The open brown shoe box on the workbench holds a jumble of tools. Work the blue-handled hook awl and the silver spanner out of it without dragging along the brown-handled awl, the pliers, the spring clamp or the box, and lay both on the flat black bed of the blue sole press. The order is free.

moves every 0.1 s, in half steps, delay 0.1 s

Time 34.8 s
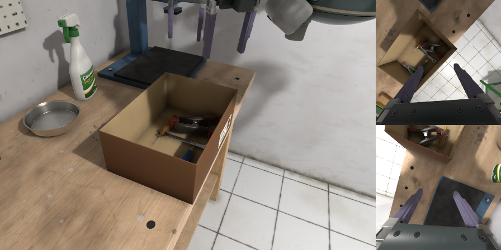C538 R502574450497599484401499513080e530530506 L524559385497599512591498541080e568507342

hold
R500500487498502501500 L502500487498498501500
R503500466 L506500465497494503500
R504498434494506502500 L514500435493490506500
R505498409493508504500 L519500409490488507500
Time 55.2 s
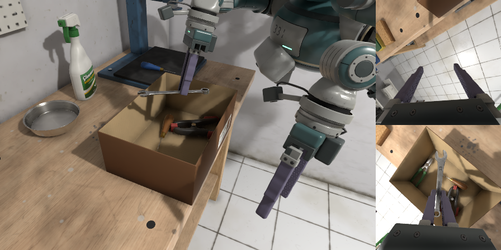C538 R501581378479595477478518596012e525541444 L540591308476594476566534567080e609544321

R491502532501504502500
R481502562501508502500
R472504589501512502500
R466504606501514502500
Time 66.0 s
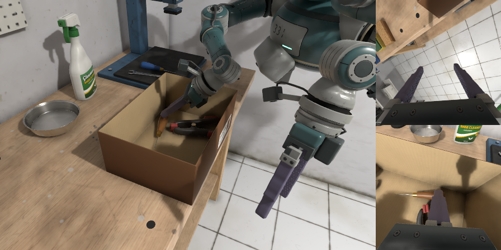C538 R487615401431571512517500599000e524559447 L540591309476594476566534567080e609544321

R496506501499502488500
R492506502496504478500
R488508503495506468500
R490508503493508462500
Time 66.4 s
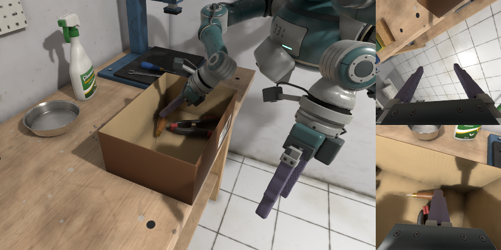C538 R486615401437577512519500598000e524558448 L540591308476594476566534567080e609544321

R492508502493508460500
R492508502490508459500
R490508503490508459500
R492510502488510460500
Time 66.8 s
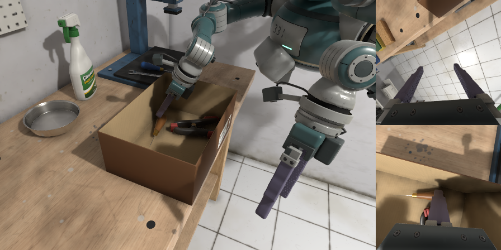C538 R484615402459590511524499597000e523556449 L540591308476594476566534567080e609544321

R494508502489508464500
R496508501490508467500
R498506501494504479500
hold
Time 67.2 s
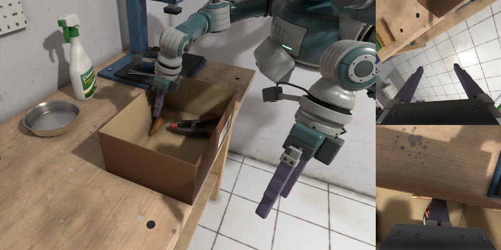C538 R482616402481598507530499595000e525555445 L540591308476594476566534567080e609544321

R504496499
R506486498
R510466497502500506500
R512452497504500513500
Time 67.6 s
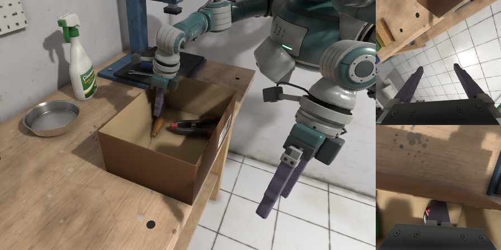C538 R483615402483598506530499595000e525554444 L540591308476594476566534567080e609544321

R510462497
R504484501
hold
hold
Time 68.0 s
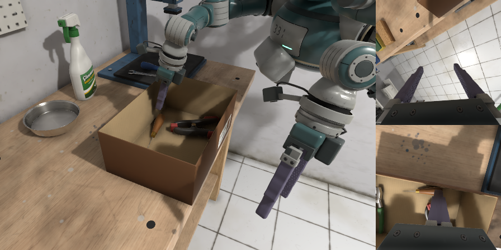C538 R484609402477597508530499595000e523551447 L540591308476594476566534567080e609544321

hold
R510480497
R518456497498500501540
R524426495488498501540
R526408497478494502540
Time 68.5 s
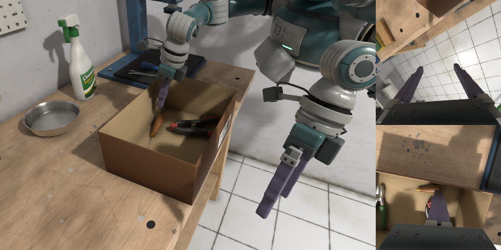C538 R486605401477597508530500595000e523550447 L540591308476594476566534567080e609544321

R524404497468492503540
R520412498466492504540
R514432498470494503540
R510450499478494502540
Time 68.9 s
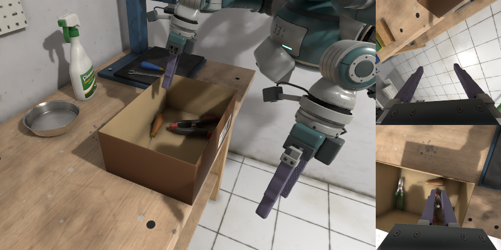C538 R490588401474596489525518595019e518544460 L540591308476594476566534567080e609544321

R506474498488496501540
R504490499496498499540
R502500499499500498534
hold
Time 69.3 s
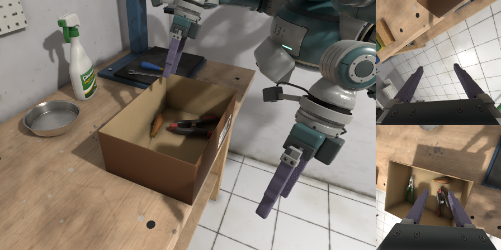C538 R492581400474594478523528593055e517543465 L540591308476594476566534567080e609544321

hold
hold
hold
hold
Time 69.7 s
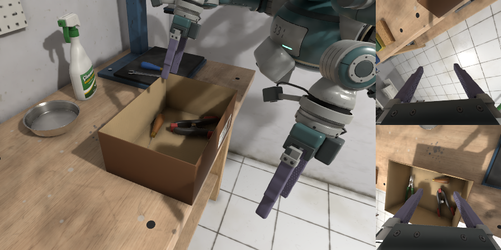C538 R492581400474594478523528593080e517543465 L540591308476594476566534567080e609544321

hold
hold
hold
hold
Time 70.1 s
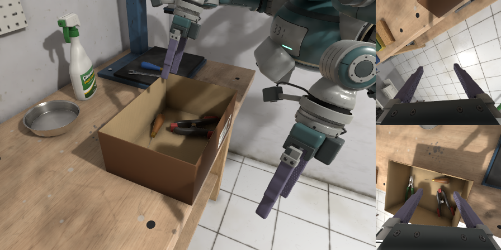C538 R492581400474594478523528593080e517543465 L540591308476594476566534567080e609544321

hold
hold
hold
hold
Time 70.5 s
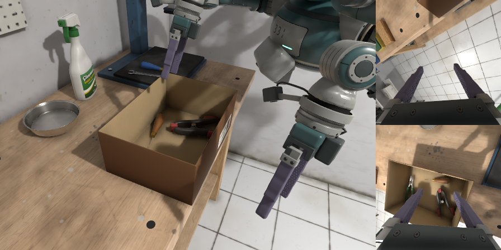C538 R492581400474594478523528593080e517543465 L540591308476594476566534567080e609544321

done
